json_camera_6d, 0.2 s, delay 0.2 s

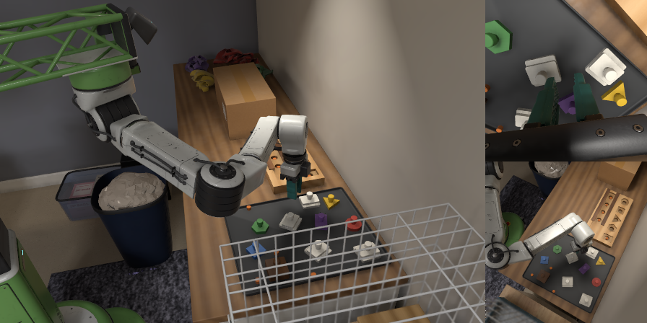R 160 94 1170, 8 82 57, 50 -52 69, 24. Base. Camera 852, -7 -82 -57
{"arm": {"position": [0.160, 0.094, 1.170], "rotation": [-0.862, -0.229, 0.453, 0.501, -0.525, 0.688], "gripper": 0.024}, "base": [0.000, 0.000, 0.000]}

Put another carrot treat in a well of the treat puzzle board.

{"arm": {"position": [0.129, 0.143, 1.113], "rotation": [-0.973, -0.064, 0.221, 0.218, -0.563, 0.797], "gripper": 0.024}, "base": [0.000, 0.000, 0.000]}
